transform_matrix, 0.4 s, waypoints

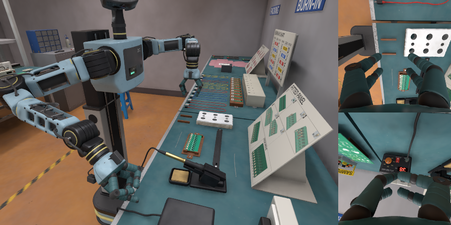R 363 -555 106, 74 -18 -64, 6 98 -20, 0, tips 1 1 133, 19 13 106, -19 13 106, -19 -12 106. L 386 97 169, 0 0 -100, 100 0 0, 54, tips 19 35 131, 19 -35 131, -19 -35 131, -19 35 131. Base. Camera 551 -860 523, -26 86 -44, 96 29 -1
right matrix: -0.665 0.064 0.744 0.363 -0.105 0.978 -0.179 -0.555 -0.739 -0.197 -0.644 0.106; gripper: 0.000; thumb: 0.001 0.001 0.133; index: 0.019 0.013 0.106; middle: -0.019 0.013 0.106; ring: -0.019 -0.012 0.106
left matrix: 0.000 1.000 0.001 0.386 1.000 0.000 0.003 0.097 0.003 0.001 -1.000 0.169; gripper: 0.054; thumb: 0.019 0.035 0.131; index: 0.019 -0.035 0.131; middle: -0.019 -0.035 0.131; ring: -0.019 0.035 0.131
base: 0.000 0.000 0.000

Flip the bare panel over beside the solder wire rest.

right matrix: -0.665 0.064 0.744 0.363 -0.105 0.978 -0.178 -0.555 -0.740 -0.197 -0.643 0.106
left matrix: 0.000 1.000 0.012 0.391 1.000 0.000 -0.002 0.073 -0.002 0.012 -1.000 0.162
